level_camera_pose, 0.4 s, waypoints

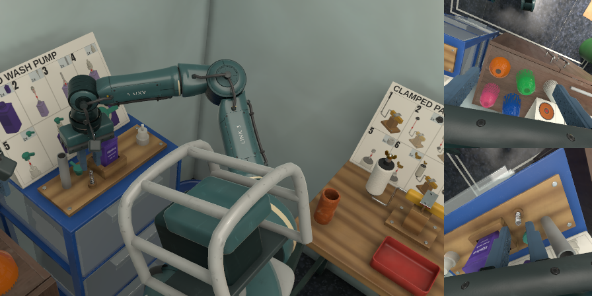R -224 865 819, -1 100 0, -80 -1 -60, 24. L -320 634 476, 0 100 0, -49 0 -87, 110. Base. Camera 960, 7 69 72, 99 -11 0
R444716455499600500420499440024 L420658369500600500451500413110 B500500500

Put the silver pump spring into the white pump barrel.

R444723454
